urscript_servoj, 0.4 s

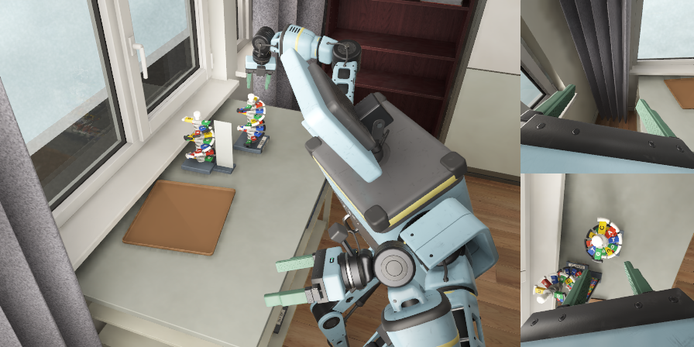R joints 88 135 -67 88 -78 80 66, 102 -785 320, 2 -24 -97, -95 30 -9, 60. L joints 86 61 -11 139 -109 79 15, 467 247 474, 84 -42 -33, -52 -78 -34, 110. Torso joints 378. Base. Camera 699 741 1140, -29 -74 -61, -93 37 0
servoj([1.5377, 2.3551, -1.1757, 1.5344, -1.3607, 1.4007, 1.1543]) # right
rq_move(117) # right
servoj([1.5010, 1.0590, -0.1878, 2.4207, -1.9004, 1.3820, 0.2594]) # left
rq_move(0) # left
set_torso([0.378])
set_base([0.000, 0.000, 0.0000])

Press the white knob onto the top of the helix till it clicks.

halt
